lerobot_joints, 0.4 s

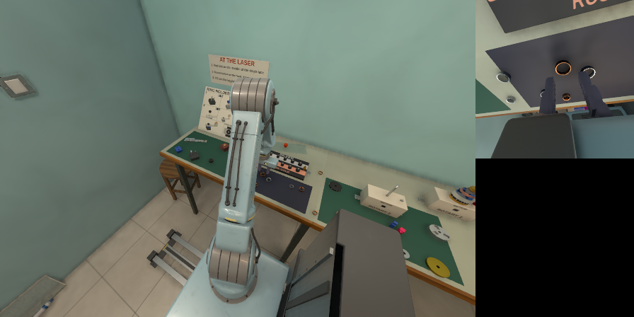R joints 71 33 -9 115 -1 39 -6, 154 -447 42, -1 1 -100, -100 0 1, 34. Torso joints 504. Base. Camera -20 112 648, 36 -64 -68, -87 -49 0
{"j1.pos": 71.2, "j2.pos": 33.0, "j3.pos": -9.0, "j4.pos": 114.7, "j5.pos": -1.5, "j6.pos": 38.8, "j7.pos": -6.2, "grip.pos": 47, "t1.pos": 504.4, "forward.pos": 0.0, "left.pos": 0.0, "turn_left.pos": 0.0}

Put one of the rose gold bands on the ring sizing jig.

{"j1.pos": 71.3, "j2.pos": 33.3, "j3.pos": -8.9, "j4.pos": 114.9, "j5.pos": -1.0, "j6.pos": 38.1, "j7.pos": -5.9, "grip.pos": 47, "t1.pos": 504.5, "forward.pos": -0.2, "left.pos": 0.0, "turn_left.pos": 0.0}
